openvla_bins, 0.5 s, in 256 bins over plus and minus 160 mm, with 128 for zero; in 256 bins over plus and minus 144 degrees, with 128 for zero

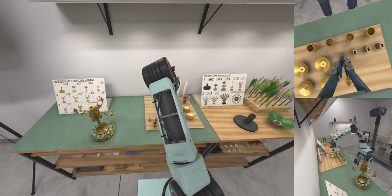R 177 129 798, 1 87 50, -100 3 -4, 7. Base. Camera 677, 0 -77 -64

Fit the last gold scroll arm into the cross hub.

119 90 97 128 126 126 0 128 128 128
